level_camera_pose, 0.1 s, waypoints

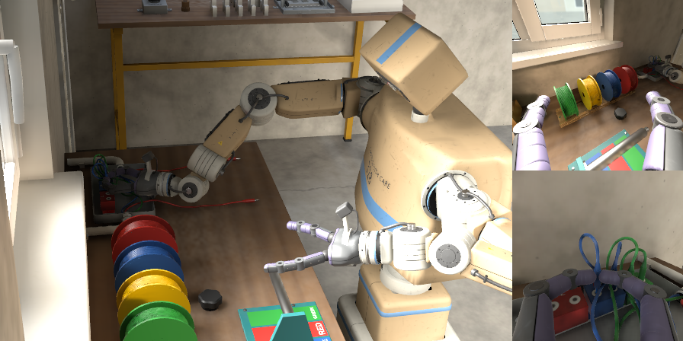R -342 1027 1766, -98 5 21, 21 1 98, 2, tips 0 -10 129, 0 9 130. L 85 842 1222, -93 22 29, 30 1 95, 126, tips 0 75 146, 0 -74 147. Base. Camera 1090, 2 49 87, 100 -4 0
R414757692402505521521501598002t500500500i500500500 L521710556407522529530501595126t500500500i500500500 B500500500

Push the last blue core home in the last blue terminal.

R415758692402505521521501598001t500514490i500477482
